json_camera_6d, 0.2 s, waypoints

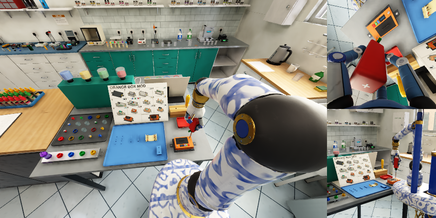R 164 77 633, -1 67 74, -49 -65 58, 24, tips 0 -47 146, 4 5 145, -5 4 144. Base. Camera 716, 0 -68 -73
{"arm": {"position": [0.164, 0.077, 0.633], "rotation": [-0.870, 0.362, -0.335, -0.493, -0.646, 0.582], "gripper": 0.024, "thumb": [0.000, -0.047, 0.146], "index": [0.004, 0.005, 0.145], "middle": [-0.005, 0.004, 0.144]}, "base": [0.000, 0.000, 0.000]}

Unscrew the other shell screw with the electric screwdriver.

{"arm": {"position": [0.164, 0.080, 0.635], "rotation": [-0.870, 0.362, -0.336, -0.494, -0.646, 0.582], "gripper": 0.038, "thumb": [0.000, -0.003, 0.129], "index": [-0.034, -0.020, 0.096], "middle": [0.034, -0.019, 0.099]}, "base": [0.000, 0.000, 0.000]}
